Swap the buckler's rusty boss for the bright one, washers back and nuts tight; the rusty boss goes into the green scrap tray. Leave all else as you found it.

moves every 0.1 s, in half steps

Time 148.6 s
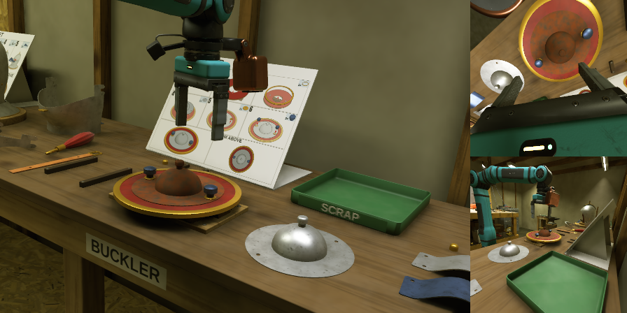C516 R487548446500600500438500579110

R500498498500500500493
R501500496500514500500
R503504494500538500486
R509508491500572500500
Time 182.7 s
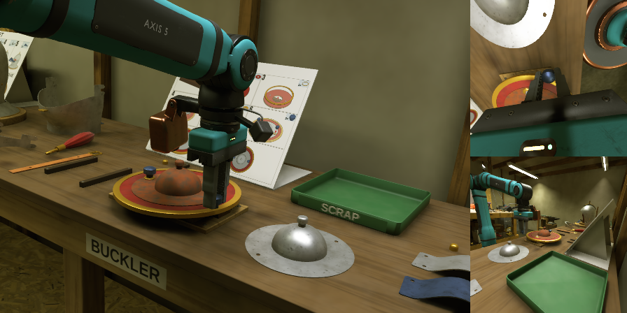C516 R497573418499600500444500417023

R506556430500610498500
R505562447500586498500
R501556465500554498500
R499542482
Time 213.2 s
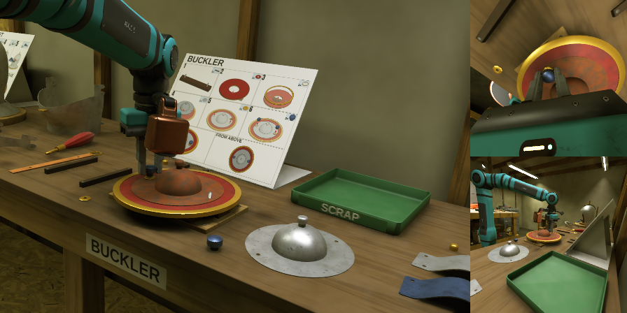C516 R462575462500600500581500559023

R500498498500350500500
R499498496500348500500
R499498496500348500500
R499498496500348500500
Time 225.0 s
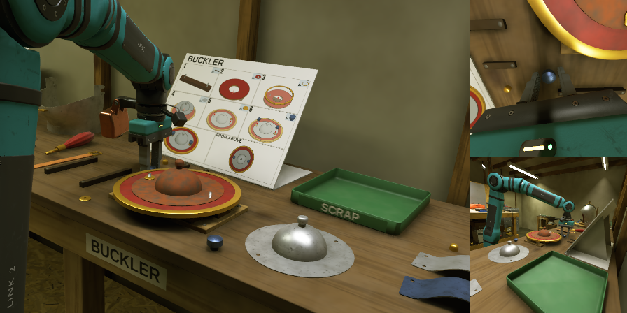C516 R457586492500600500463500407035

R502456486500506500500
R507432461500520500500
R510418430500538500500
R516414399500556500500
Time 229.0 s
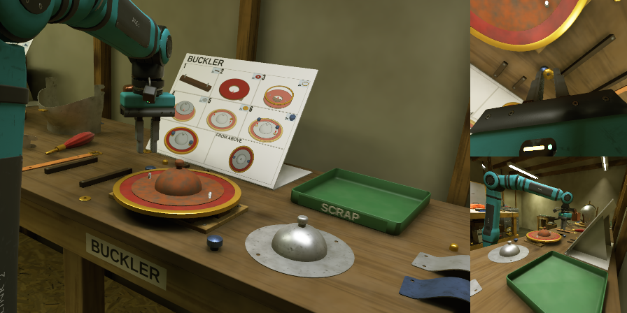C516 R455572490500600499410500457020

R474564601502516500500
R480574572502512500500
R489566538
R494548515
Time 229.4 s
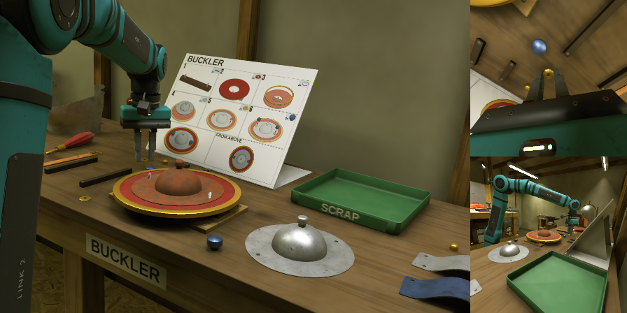C516 R451583504500600499407500464020

R499526504
hold
R500504498
hold
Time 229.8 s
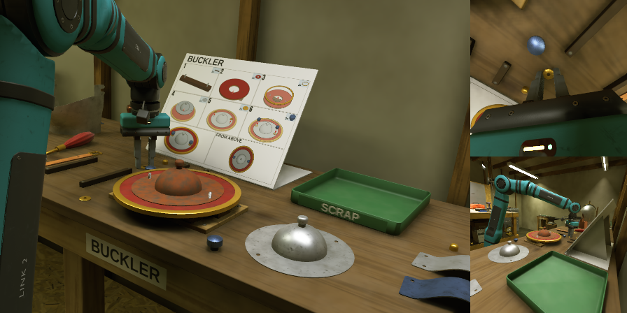C516 R451587505500600500406500465020

hold
R500498498500500500515
hold
hold
hold
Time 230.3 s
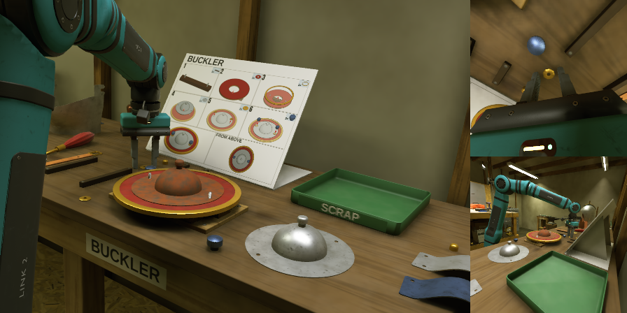C516 R451587505500600500406500465035

R499488496
R501468494
R509444479504506501500
R522424455508516503500
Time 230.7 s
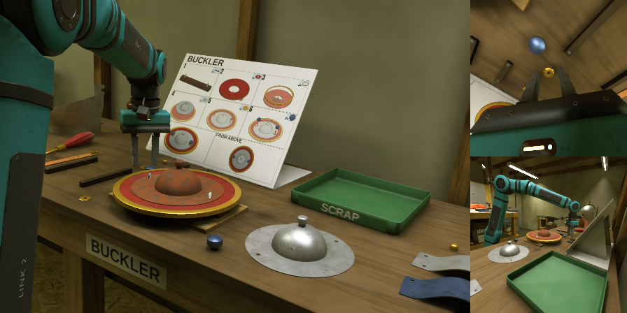C516 R451583504500600500406500465035

R534416427513526504500
R544416407517534504500
R550422396519538503500
R553428390521540503500
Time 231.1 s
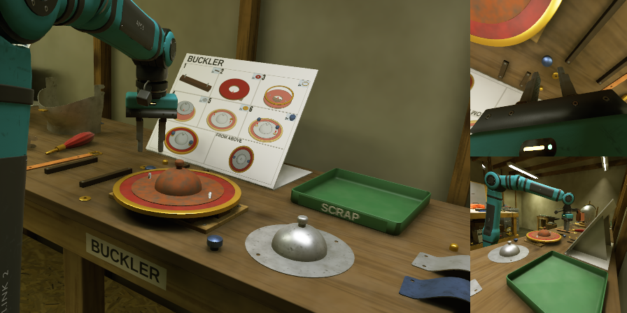C516 R458571492498600508402500481035

R557434387521542503500
R558438383520542501500
R560444382520542499500
R562448380522542497500
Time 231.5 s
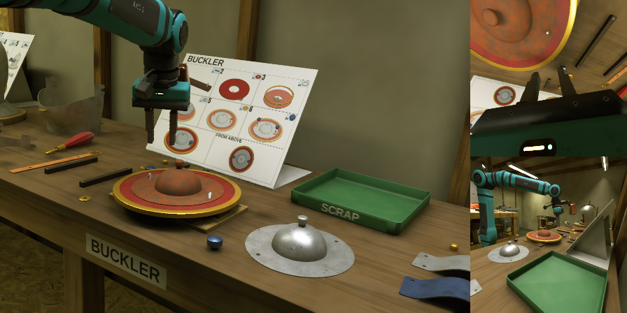C516 R467561474500598520400499503035

R560456382522542497500
R557464387520540495500
R547482405516534496500
R533504435510524497500
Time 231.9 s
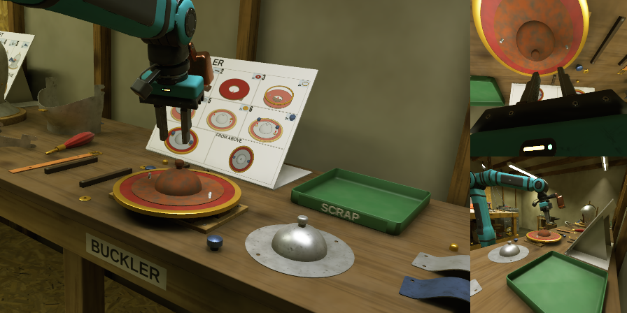C516 R476555457507595530403499525035

R519518463506514497500
R508518485
hold
hold
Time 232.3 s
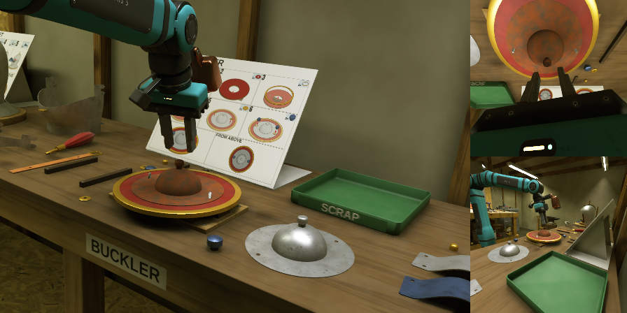C516 R478558453510594532405499531035

hold
hold
R500512498
R499528496
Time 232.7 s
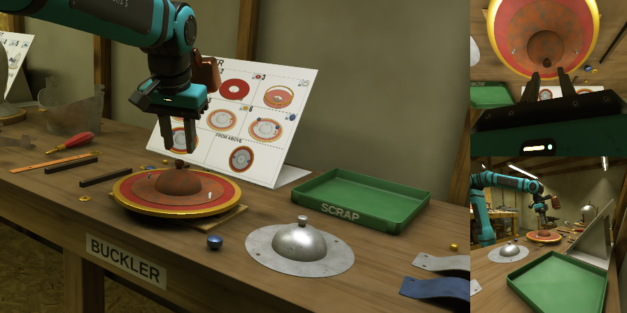C516 R478559452510594532405500531035

R499540496
R500542498
R500536498
R500528498
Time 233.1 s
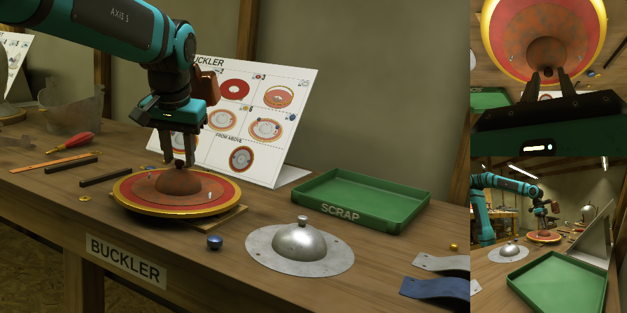C516 R478566452510594531405500531035

hold
hold
hold
R500500498500500500465
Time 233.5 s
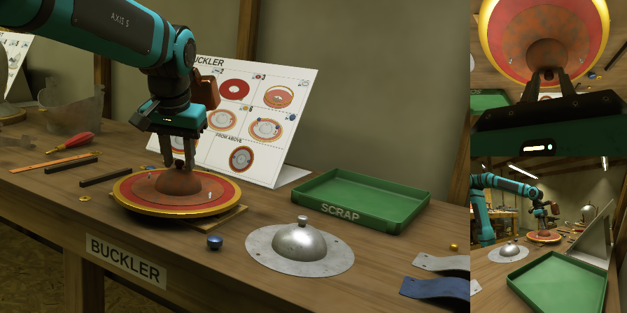C516 R478567452510594532405500531031

hold
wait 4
R498488498
R498476498
R498464498
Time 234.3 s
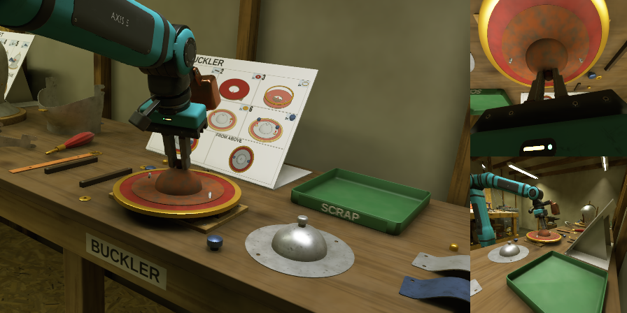C516 R478566452510594531405500531017

R504456497
R523450495500502500500
R550450493500506500500
R584456492500510500500
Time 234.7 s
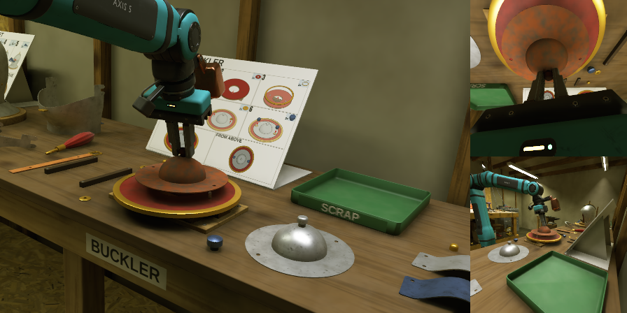C516 R481560452510595531405500532017

R614464492502514498500
R632476494502518498500
R641484496500520498500
R644490502500520498500
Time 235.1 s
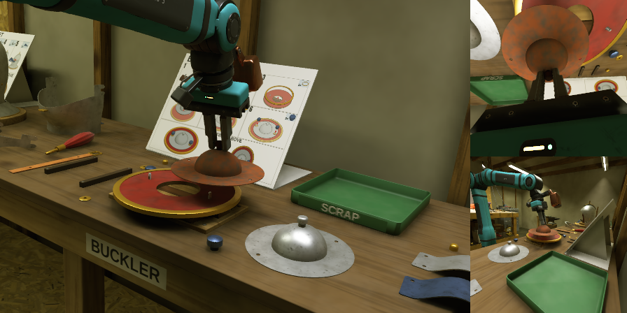C516 R500556451513594530408499540017

R645494508500520498500
R645498512500520498500
R644500516500520498500
R642502522500520500500
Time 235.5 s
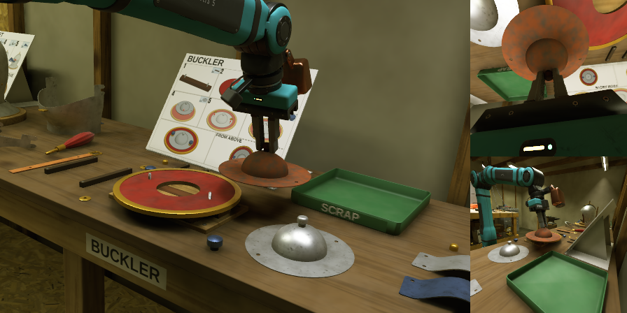C516 R523556453516594529413500549017

R641504527500518500500
R640508533500518500500
R640508537502520498500
R637512541502520498500
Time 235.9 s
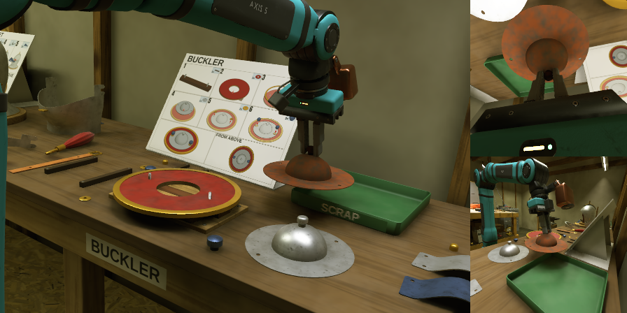C516 R542557457518595527418500557017

R636514546502520498500
R632518550500518498500
R623522553500518498500
R599526545500514498500
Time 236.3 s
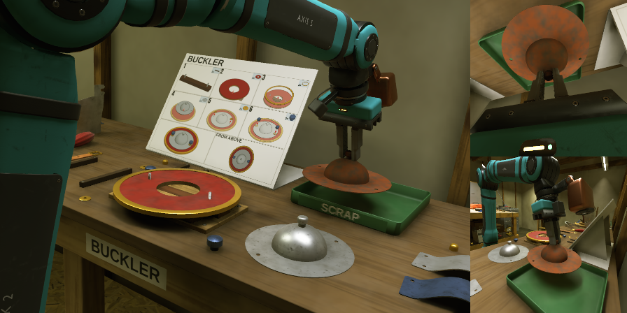C516 R566560466521595525425500566017

R569528533
R539520519502506500500
hold
hold
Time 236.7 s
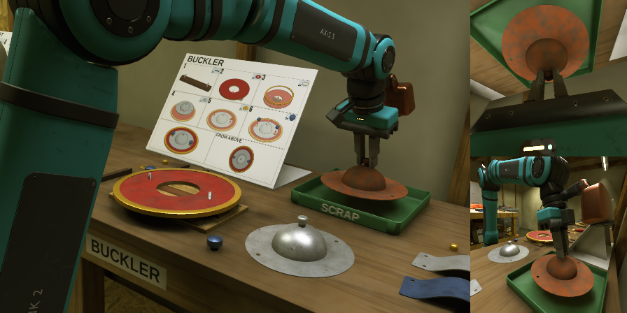C516 R575565470523594524428500569017

hold
R500496498500500498500
hold
hold
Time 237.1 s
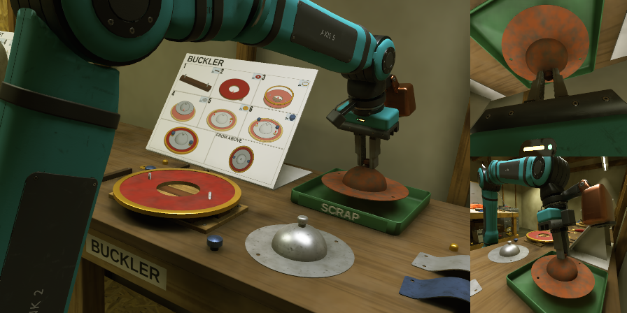C516 R575565470523594524428500570017

R498494498
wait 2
R498510498
R498528498
R498542498
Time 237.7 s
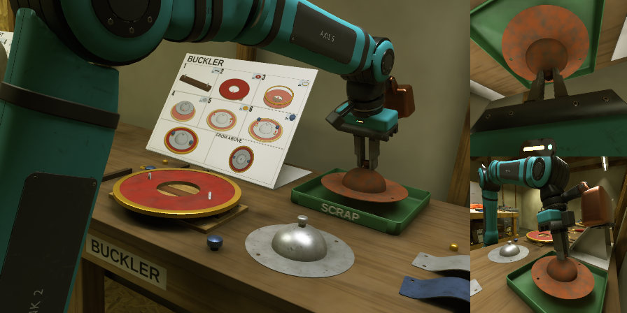C516 R575566470523594524428500570017

R498546498
R498540498
R498528498
R498516498
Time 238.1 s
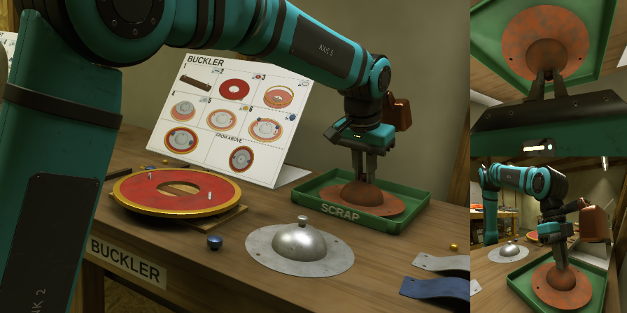C516 R575574470523594524428500570017

hold
R500498498
R500498498500500500500
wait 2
R500500498500500500518
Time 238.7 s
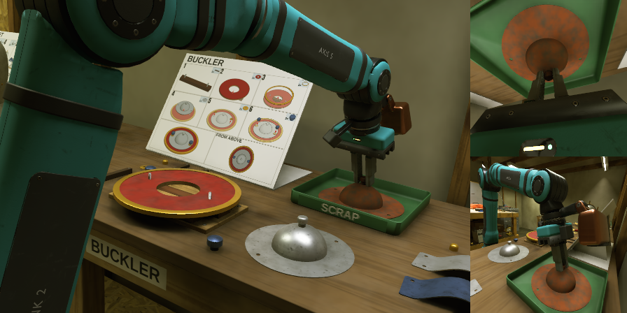C516 R575575470523594524428500570017

hold
hold
hold
R500494498
R498476498
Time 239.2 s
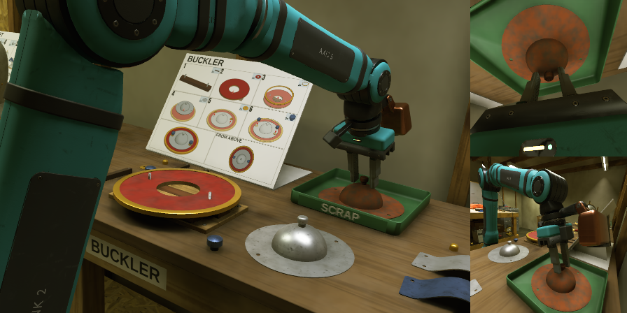C516 R575575470523594524428500570035

R495458493500498500500
R477446469500488500500
R455448440500476500500
R433454410498466500500
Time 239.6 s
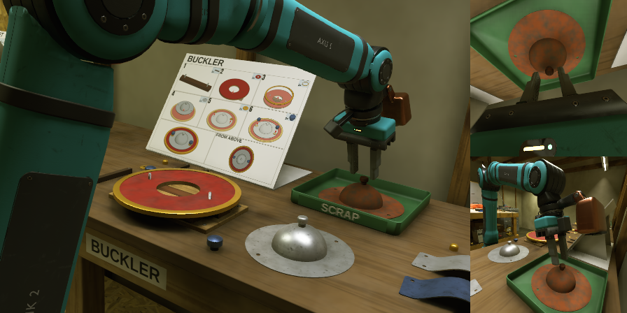C516 R573568467522594525425500566035

R420464392498458500500
R411472383498454502500
R408478378498452502500
R408480376498452502500
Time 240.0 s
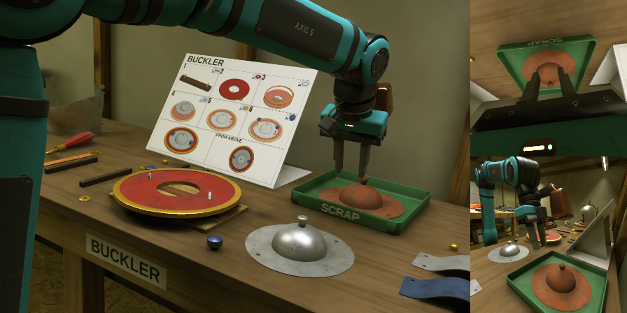C516 R560564450515595528411500546035

R406484376498452502500
R406488374498452502500
R406492376498452502500
R408498378496454501500
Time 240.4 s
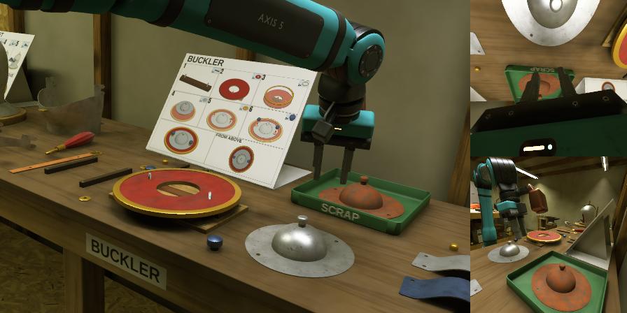C516 R545562430507595531402500522035

R416508389496458501500
R435522414498468500500
R458532445498480502500
R480528473498490502500
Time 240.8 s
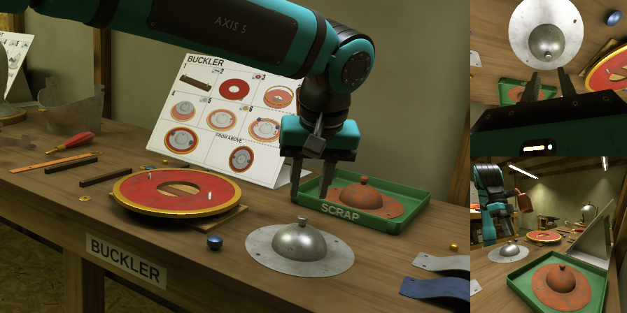C516 R534564415501595531400500502035

hold
hold
hold
hold
hold
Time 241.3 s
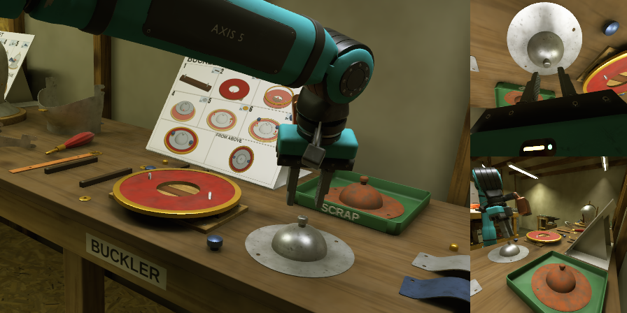C516 R533566414500595530400500500035

R500514498
R500528498
R502540498
R500542500
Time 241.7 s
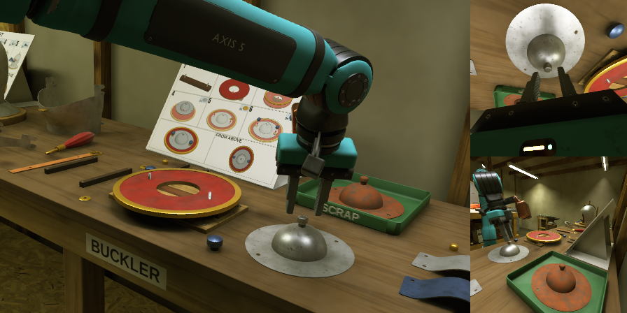C516 R533570414500595530400500500035

R500536500
R498528500
R498516498
R498508498
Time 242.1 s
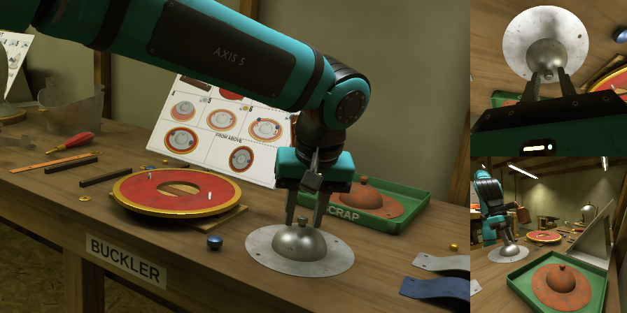C516 R533575414500595530400500500035

hold
hold
R500498498500500500465
hold
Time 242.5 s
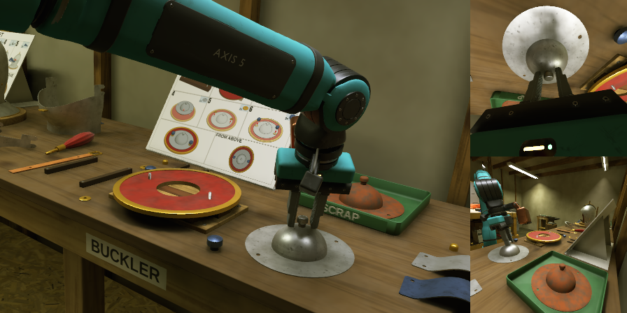C516 R533576414500595530400500500027

hold
hold
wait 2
R496478501
R491458505500504500500
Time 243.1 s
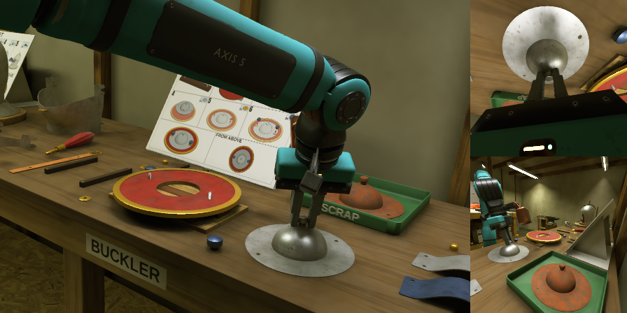C516 R533575414500595530400499501017

R469430521500516500500
R443416538500530498500
R417414556502544498500
R399422569502552498500
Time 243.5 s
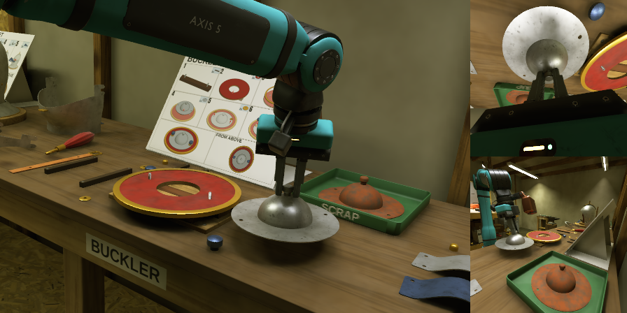C516 R525563420505596529401500517017

R388438576502558500500
R382450579502560500500
R378462582502564500500
R376468582504564499500
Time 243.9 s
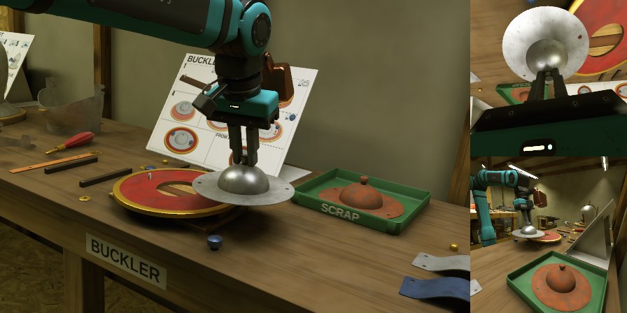C516 R507556433515596525413501549017

R374478582504566501500
R374486582502564502500
R378500580502562502500
R387514572500558500500
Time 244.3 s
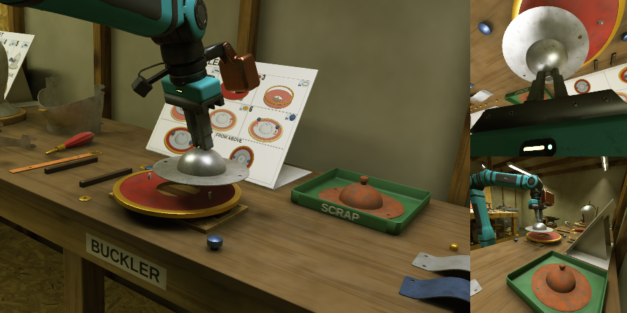C516 R487554446523595520435500576017

R415532554500544500500
R444540532500528500500
R474532514
R488518504
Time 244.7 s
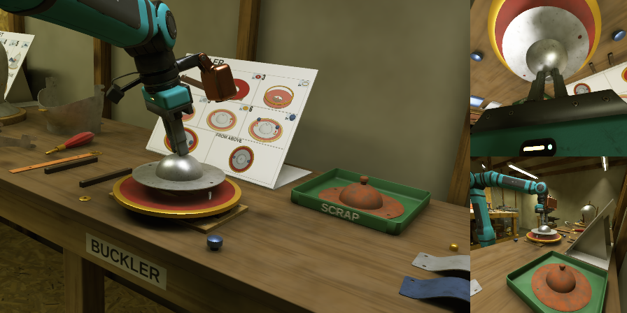C516 R478560452526595516448501585017

hold
hold
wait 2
R502502498
R502508498500502502500
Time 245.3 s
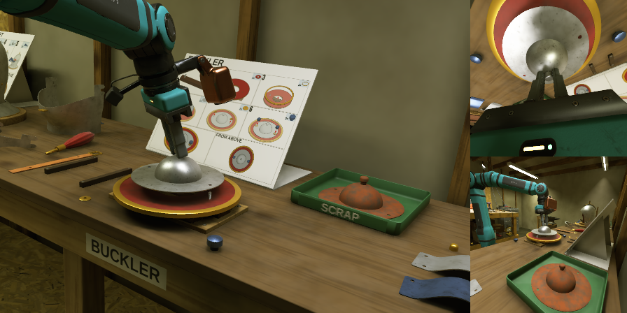C516 R478561452526595516448500585017

R502514498
R499516496
R499516496
R499516496
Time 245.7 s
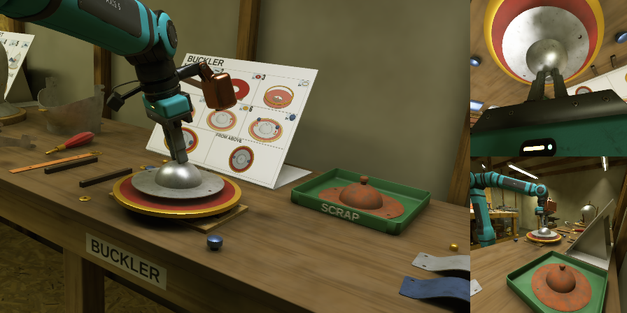C516 R478564452525595515449500586017

R500516498
R500514498
R500508498
hold
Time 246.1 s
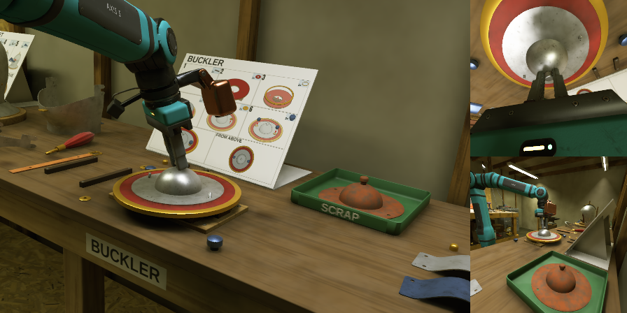C516 R479567452526595515449500586017

hold
hold
hold
R500500498500500500518
